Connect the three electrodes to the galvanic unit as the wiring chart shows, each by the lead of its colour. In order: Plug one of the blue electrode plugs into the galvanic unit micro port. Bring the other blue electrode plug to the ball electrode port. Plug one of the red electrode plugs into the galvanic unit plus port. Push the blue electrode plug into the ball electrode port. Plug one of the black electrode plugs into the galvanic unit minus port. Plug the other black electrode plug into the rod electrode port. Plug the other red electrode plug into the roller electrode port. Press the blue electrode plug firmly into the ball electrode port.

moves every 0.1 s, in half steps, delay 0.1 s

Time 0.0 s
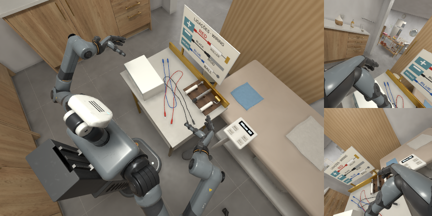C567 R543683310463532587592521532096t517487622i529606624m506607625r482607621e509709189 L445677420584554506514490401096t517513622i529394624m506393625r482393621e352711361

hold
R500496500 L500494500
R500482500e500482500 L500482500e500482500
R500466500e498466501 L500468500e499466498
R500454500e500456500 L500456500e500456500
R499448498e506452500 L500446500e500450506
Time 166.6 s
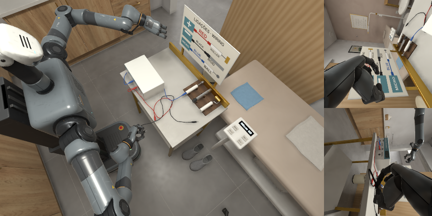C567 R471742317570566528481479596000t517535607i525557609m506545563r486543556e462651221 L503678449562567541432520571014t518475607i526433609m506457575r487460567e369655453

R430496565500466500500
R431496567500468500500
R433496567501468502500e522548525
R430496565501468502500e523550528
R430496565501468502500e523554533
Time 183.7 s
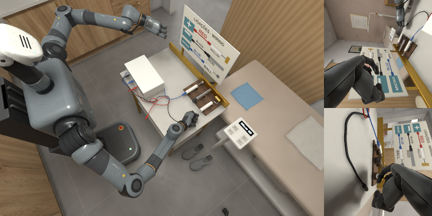C567 R556745336576565504514479597010t517528608i526565609m506544575r487540567e467693242 L503678449562567541432520571014t518475607i526433609m506457575r487460567e369655453

R501536502
R500528500
R499520498
R498514499
R499508498
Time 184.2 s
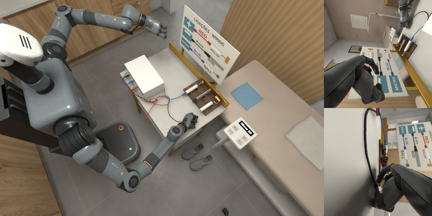C567 R557754337577564505512479597010t517528608i526565609m506544575r487540567e461702247 L503678449562567541432520571014t518475607i526433609m506457575r487460567e369655453

R500506500
hold
Rt501500500
Rt501502500i500497500
Rt501504500i500495500
hold
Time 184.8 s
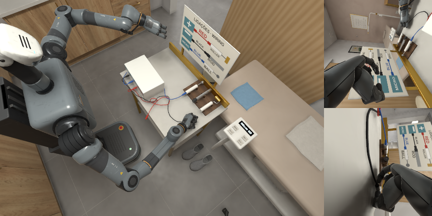C567 R557754337577564505512478597010t517528607i526565609m506544575r487540567e461703248 L503678449562567541432520571014t518475607i526433609m506457575r487460567e369655453

Ri499495500
Rt500502500i500495500
Ri500495500
Rt500496500i500495500
Rt500496500i500495500
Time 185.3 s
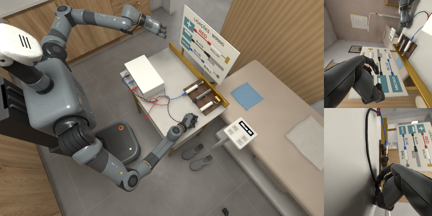C567 R556754337577564505512478597003t517533607i525560609m506544575r487540567e461703248 L502678449562567541432521570014t518475607i526433609m506457575r487460567e369655453

Ri500495500
Ri500495500
Ri500495500
Ri500495500
Rt500503499i500497498
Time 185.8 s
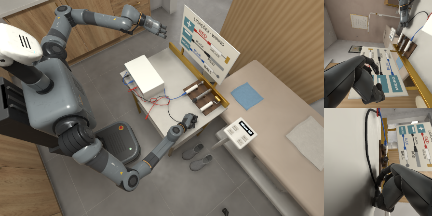C567 R556753337577564505512478597004t517529607i525555609m506544575r487540567e461703248 L502678449562567541432521570014t518475607i526433609m506457575r487460566e369655453

Rt501509497i499493495m500500498r500500498
Rt502514495i499488492m500500497r500500497
Rt502514494i499487492
Rt502515494i499486491m500500497r500500497
Ri499485491m500500497r500500497
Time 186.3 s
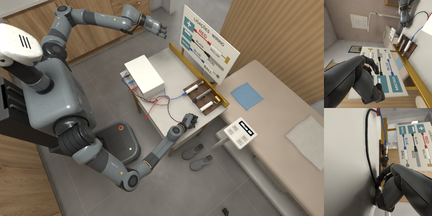C567 R556753337577564505512478597001t517532607i525554608m506544572r487540564e461702248 L503678449562567541432521571014t518475607i526433609m506457575r487460567e369655453

Rm500500497
Rm500500497r500500497
hold
R501506498m500500497r500500497
R501494498
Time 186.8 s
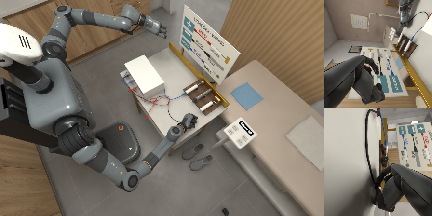C567 R556753337577564505512478597000t516532607i525554609m506544568r487540560e461702248 L502678449562567541432521571014t518475607i526433609m506457575r487460566e369655453

R501480502498498501500
R499468517501488502500t504513494i499486490m500500497r500501498
R493468531501476502500t503508497i499490494
R487470546499470502500t503506498i499492495m500501498
R483470555499466504500r500502499
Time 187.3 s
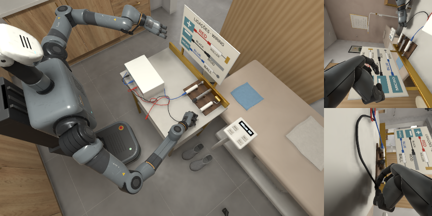C567 R556748340575565511504479598000t516532607i524553610m506544564r487541557e466696245 L503678449562567541432520571014t518475607i526433609m506457575r487460566e369655453

R481470560501464504500t503507497
R475472562501464504500t502509496i499491493
R471472563499466502500t502508496i499491494
R472472559499468502500t502508497i499492495e529482527
R477480547499476504500t502509496i499491494
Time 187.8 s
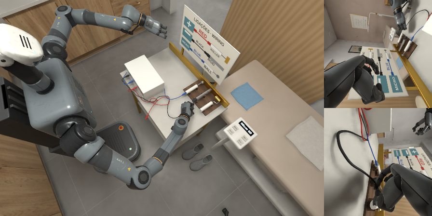C567 R549741357567567533473480594001t517531608i524553610m506545563r486543556e476688250 L503678449562567541432520571014t518475607i526433609m506457575r487460567e369655453

R482488531501484504500t502511495i499489492
R492494515501490502500t502510495i499490493
R497496505t502507497i499493495
R500498500500500500500
R499500498
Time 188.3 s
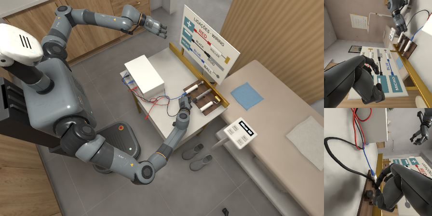C567 R545737365560568542460480590001t516531607i524553610m506545563r486543556e479687254 L503678449562567541432520571014t518475607i526433609m506457575r487460567e369655453

hold
R500502500t502508497i499492495
R503512503500498500500
R504524507500496500500i499491494
R507532508500494500500
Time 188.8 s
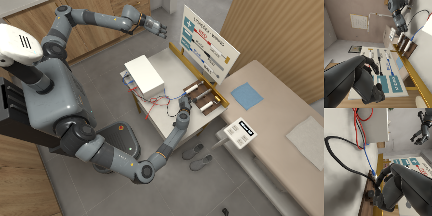C567 R545739365560568542460480589001t517531608i524553610m506545563r486543556e479688254 L503678449562567541432520571014t518475607i526433609m506457575r487460567e369655453

R507532510500494500500
R507526510
R507516508
R505506503
hold
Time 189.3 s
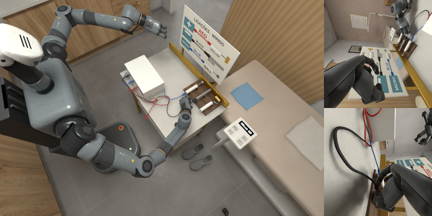C567 R547746368559568544457480588001t517531608i524553610m506545563r486543556e478693260 L503678449562567541432520571014t518475607i526433609m506457575r487460567e369655453

hold
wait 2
R501500502
R503500503
R506500505
R506500506
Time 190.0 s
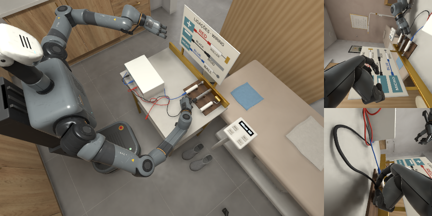C567 R548746368559568544457480588001t517531608i524553610m506545563r486543556e478693261 L503678449562567541432520571014t518475607i526433609m506457575r487460566e369655453

R508500506
R508500506
R508500506
R508500506t502509496
R508500506t503511495i499489493
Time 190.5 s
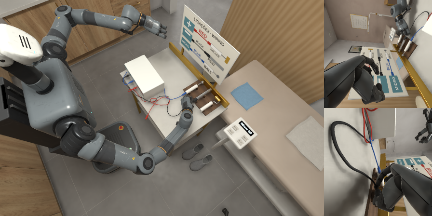C567 R550746369559568544457480588001t517531608i524553609m506545563r486543556e479693263 L503678449562567541432520571014t518475607i526433609m506457575r487460567e369655453

R507500504t503513494i499488492
R507500504t503515493i499486490
Rt503517492i499485489
Rt504519491i499483488
hold
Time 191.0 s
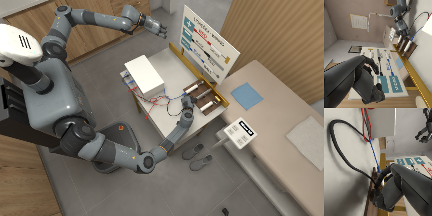C567 R550746370559568544457480588001t517531608i524553609m506545563r486543556e479693265 L503678449562567541432520571014t518475607i526433609m506457575r487460567e369655453

hold
R502502499t503519490
hold
hold
R501500502
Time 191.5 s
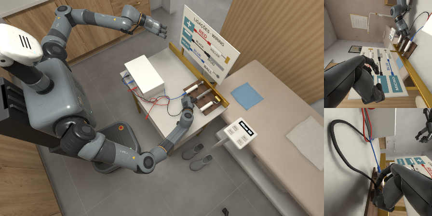C567 R550746370559568544457480588001t517531608i524553609m506545563r486543556e479693264 L503678449562567541432520571014t518475607i526433609m506457575r487460567e369655453

hold
R500500500
hold
hold
hold
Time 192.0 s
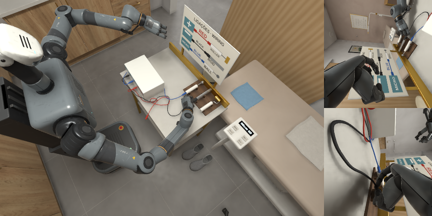C567 R550746370559568544457480588001t517531608i524553610m506545563r486543556e479693264 L503678449562567541432520571014t518475607i526433609m506457575r487460567e369655453

Rt502512495i499489493
Rt501502499i500498499
Rt500499500i500501500
Rt500498500i500502500
Rt500497500i500503500
Rt500497500i500503500
Rt501496500i501508500m500499503r500499503
Rt501498500i501507499m500500506r500498506
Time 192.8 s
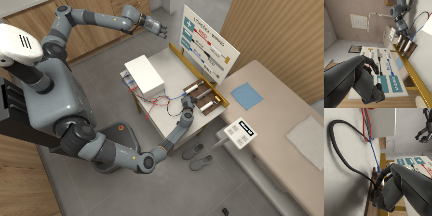C567 R550746370559568544457480588006t516528608i525556610m506545563r486543556e479693264 L503678449562567541432520571014t518475607i526433609m506457575r487460567e369655453

Rt501501500m500500506r500498507
Rt500504500m500500506r500498507
R497502497m500500505r500499505
R486504488m500499505
R477504480r500500502
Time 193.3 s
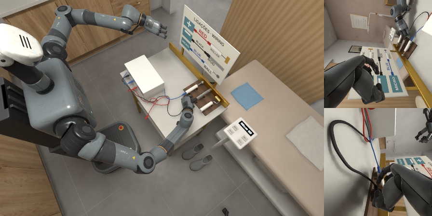C567 R550746370559568544457480588008t517529608i525563609m506544571r487540565e479693264 L503678449562567541432520571014t518475607i526433609m506457575r487460566e369655453

R475506474t500501500i500499500
R479506479
R488504489
hold
hold
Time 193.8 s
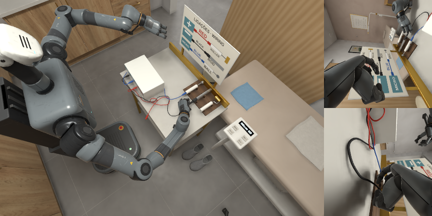C567 R545747364559568544457480588006t517530608i525562609m506543575r487540567e476694257 L503678449562567541432520571014t518475607i526433609m506457575r487460567e369655453

hold
Rt500504500i499496500
hold
Ri499495500
Rt500503500i499495500
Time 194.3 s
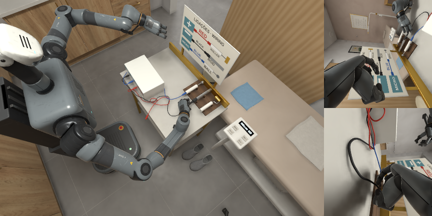C567 R545747365559568544457480588001t517533608i525558609m506543575r487540567e476694257 L503678449562567541432520571014t518475607i526433609m506457575r487460567e369655453

Rt500503500i499495500
Rt500503500i499495500
Rt500504500i499495500
Rt500504499i499495499
Rt500505499i499495498
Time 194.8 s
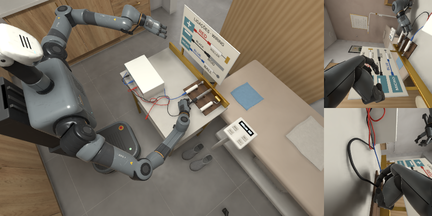C567 R545747365559568544457480588000t517536608i524552610m506543575r487540567e476694257 L503678449562567541432520571014t518475607i526433609m506457575r487460567e369655453

Rt500501499i500498499
Rt501505497i500496497m500500499r500500499
Rt501508496i499493496m500500497r500500497
Rt501509496i499492495
R502500501t501509496m500500497r500500497
R507500504m500500497r500500497
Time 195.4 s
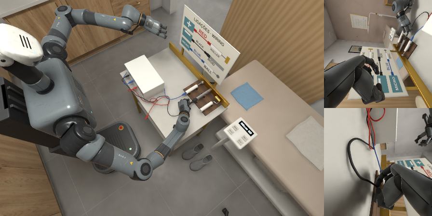C567 R545748365559568544457480588000t517537608i524551609m506544572r487540564e476694257 L503678449562567541432520571014t518475607i526433609m506457575r487460567e369655453

R520500511m500500497r500500497
R527498513m500500497r500500497
R522496512t501507497i500493497m500500497r500500497
R517498509t500505499i499496499m500500497r500501498
R516500510500500500500m500501499 L504504505
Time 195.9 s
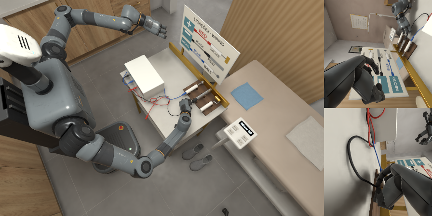C567 R547747365559568544457480588000t518537607i524550608m506544568r487540560e477694260 L502678448563566541432520571014t518475607i526433609m506457575r487460567e369655453

R511500507r500501501
Rm500500502
R510498505i500497499
R505500503500500500500t500500499i500503500m500499503r500499503
R502500499t500494500i501511501m500500506r500499505 L504502501
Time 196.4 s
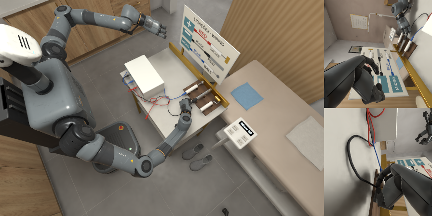C567 R547748366558568545457480588000t518537607i524550608m506544568r487541560e477694261 L502678449563567541432520571014t518475607i526433609m506457575r487460567e369655453

Rt499491501i501514501m500500506r500500506
R502494501t499491501i501513501r500500504
R499480502t500495500i501506500m500500502
R498462499
R496442495 L499500498
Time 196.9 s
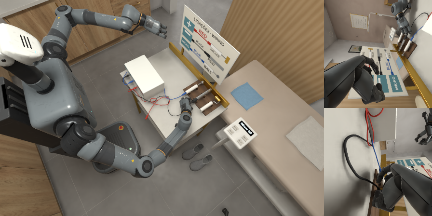C567 R547746366558568545457480588010t517528608i526565609m506544574r487541566e478693260 L503678449562567541432520570014t518475607i526433609m506457575r487460567e369655453

R491438492501502502500
R478452490500512506500
R467470489501522510500
R461490489502528514500 L498498501
R457502488502532514500
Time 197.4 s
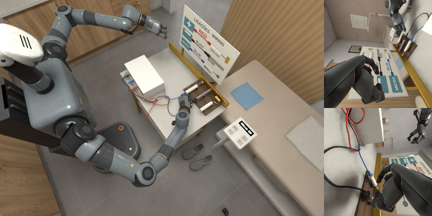C567 R543733364559570539465478591010t517528607i526565609m506544575r487541566e480682251 L503678449562567541432520571014t518475607i526433609m506457575r487460567e369655453

R454506487502534514500
R454508485503534516500
R452508486503534516500
R451508484504534513500
R453510483504534513500
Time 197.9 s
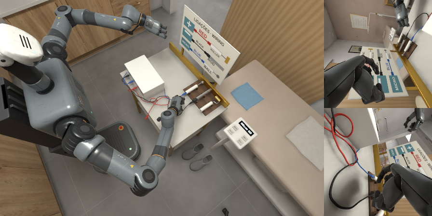C567 R531735360558578523499473596010t517528607i526565609m506544575r487540566e483669246 L503678449562567541432520571014t518475607i526433609m506457575r487460567e369655453

R453510483504534513500e499498498
R453508483504534513500
R453508483506536513500
R452508486506536513500
R452508486506534513500
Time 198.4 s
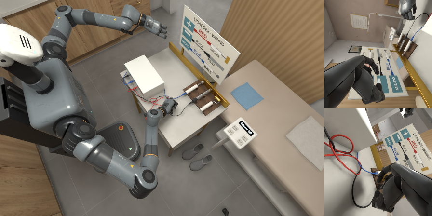C567 R518738354552585509533470589010t517528607i526565609m506544575r487540566e482670245 L503678449562567541432520571014t518475607i526433609m506457575r487460567e369655453

R453506483507534510500
R455506484509536510500e492530507
R455506484509536510500
R456506486507534510500
R458506486509534510500
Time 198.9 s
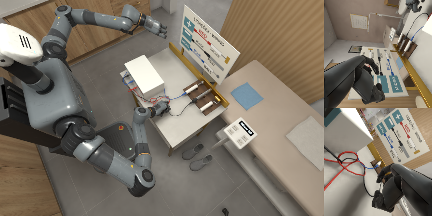C567 R505740350544590501563468571010t517528607i526565609m506544575r487540566e479678246 L503678449562567541432520571014t518475607i526433609m506457575r487460567e369655453

R460506487511536507500
R459506488511536507500
R461506489511534507500e484540517
R464504490511534507500
R465504490511534507500
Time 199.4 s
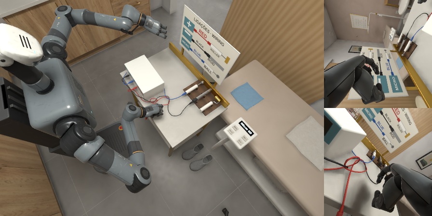C567 R494742346535594498585469543010t517528607i526565609m506544575r487540566e475689249 L503678449562567541432520571014t518475607i526433609m506457575r487460567e369655453

R465506490512536507500
R468508491512536505500
R469508493512534505500
R470508492512534505500e473538523
R473508494511536503500e473536523
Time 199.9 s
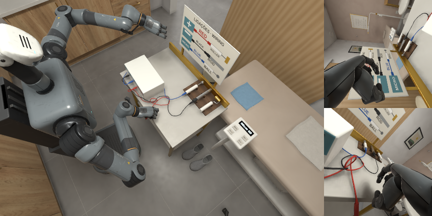C567 R485744343528596499596472509010t517528607i526565609m506544575r487540566e467701253 L503678449562567541432520571014t518475607i526433609m506457575r487460567e369655453

R474510496513536502500e467536523
R472512496513536502500e463536522
R474514496513534502500
R477514499513534500500e436544515
R481514500514534498500e407554516
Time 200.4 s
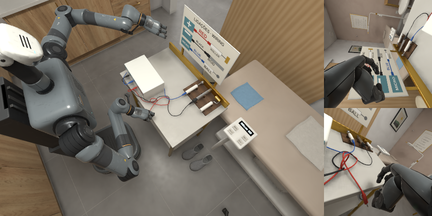C567 R477747342525597503594476474010t517528607i526565609m506544575r487540566e458710258 L503678449562567541432520571014t518475607i526433609m506457575r487460566e369655453

R480516498514534498500e399548518
R480516498512536498500e405538523
R483516499514536498500e416528528
R485516500514532498500e428520526
R486514502510528497500e444512523
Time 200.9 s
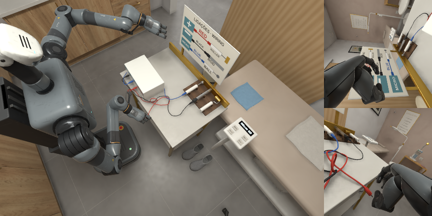C567 R473751342527596507579481442010t517528607i526565609m506544575r487540566e433722264 L503678449562567541432520571014t518475607i526433609m506457575r487460567e369655453

R490510501508520498500e462506518
R496504499504510499500
hold
R500500500
hold
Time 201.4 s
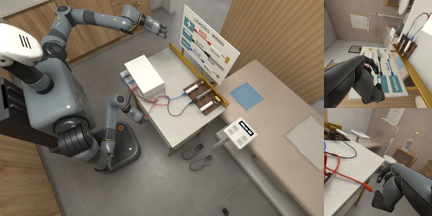C567 R471753342530595508569485430010t517528607i526565609m506544575r487540566e425723268 L503678449562567541432520571014t518475607i526433609m506457575r487460567e369655453

R503504503
R512514507501502498500e484502509
R517520509503504495500e477504515
R517524509e490504514
R516524510
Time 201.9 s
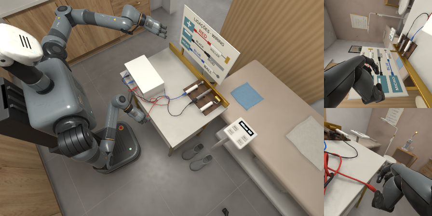C567 R474756343532594509568484428010t517528607i526565609m506544575r487540566e422724270 L503678449562567541432520571014t518475607i526433609m506457575r487460567e369655453

R513522509
R510516505502500499500
hold
hold
hold
R500500500
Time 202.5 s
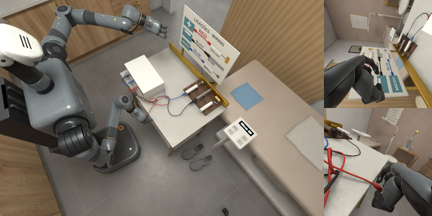C567 R476760345532594509568484428010t517528607i526565609m506544575r487540566e423724272 L503678449562567541432520571014t518475607i526433609m506457575r487460567e369655453

Rt500504500i500496500
Rt500505500i500495500
hold
Ri500495500
Ri500495500
Rt500501500i500495500
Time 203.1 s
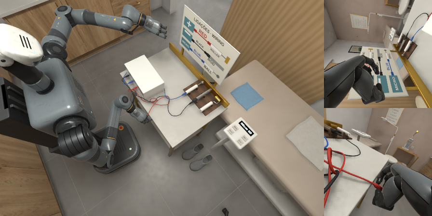C567 R476760345532594509568484428003t517532607i525560609m506544575r487540566e423724272 L503678449562567541432520571014t518475607i526433609m506457575r487460566e369655453

Rt500498500i500499500
Rt501503498i500496497m500500499r500500499
Rt501509495i499492494m500500497r500500497
Rt502515493i499488492
Rm500500497r500500497
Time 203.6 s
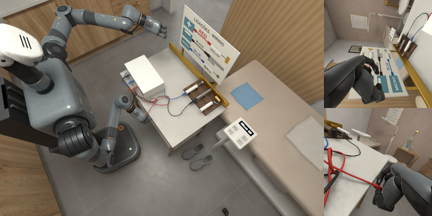C567 R476760345532594509568484428000t517533607i525556608m506544574r487541565e423724272 L503678449562567541432520571014t518475607i526433609m506457575r487460567e369655453

Rt503514495i499488494m500500497r500500497
Rm500500497
Rm500500497r500500497
Ri499487492m500500497r500500497
R500494500
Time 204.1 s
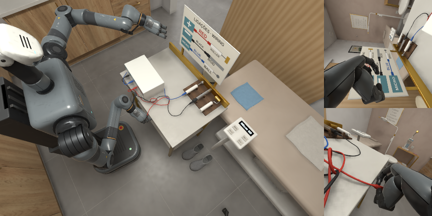C567 R476760345532594509568484428000t516535607i525555608m506544569r487541561e423724272 L503678449562567541432520571014t518475607i526433609m506457575r487460567e369655453

R501480498t504512494m500500497r500501497
R506470494497498503500
R511472488491496511500
R516474485485492519500m500501498r500501499e501500510
R519478482480490525500e498500515
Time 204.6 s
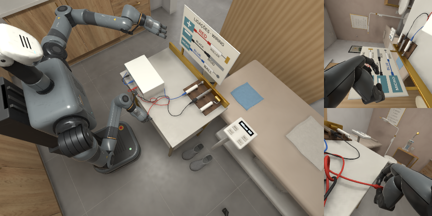C567 R477755344529596507569484430000t516535607i525555608m506544565r487542557e424724272 L503678449562567541432520571014t518475607i526433609m506457575r487460567e369655453

R521482479477488526500e503502518
R525482478477488526500e496504526
R528482477477488528500e482504537 L500500500
R534484475477488528500e482500543
R541486471480486523500e493500531
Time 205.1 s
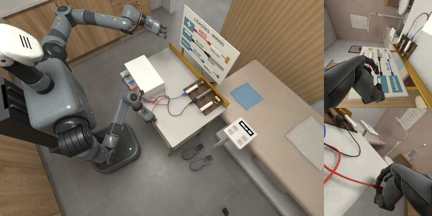C567 R483750337505599488579489440000t516535607i525555608m506545564r486542556e422725278 L503678449562567541432520571014t518475607i526433609m506457575r487460567e369655453

R552490465490480514500e513500496
R563490460497474505500
R571492457500472500500
R573494459499474498500
R574496463500476500500
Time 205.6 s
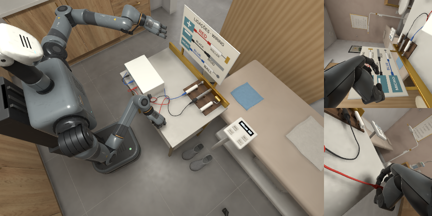C567 R498747327497598478591493458000t516535607i525555608m506545564r486542556e426724276 L503678449562567541432520571014t518475607i526433609m506457575r487460567e369655453

R575496466502474499500
R575496471502470499500
R573498471502466499500t505513494r500501500
R570498476502464499500e534482454
R568498481502462499500
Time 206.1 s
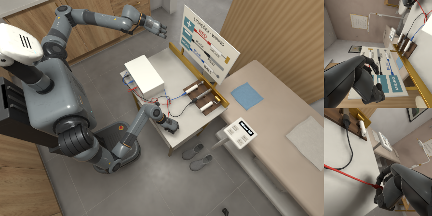C567 R518746319503597478598493484000t516535607i525555608m506545564r486542556e434722266 L503678449562567541432520571014t518475607i526433609m506457575r487460567e369655453

R567498486502462499500
R563498493502462499500
R557496501502462499500
R550498506502464499500
R540500509502464499500
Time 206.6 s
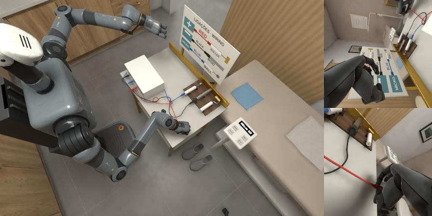C567 R536745317511597480598493519000t516535607i525555608m506545564r486543556e444717258 L503678449562567541432520571014t518475607i526433609m506457575r487460567e369655453

R535498512502462499500
R530498516502462501500
R529498518502462501500
R528498523502462501500
R525498526502462501500
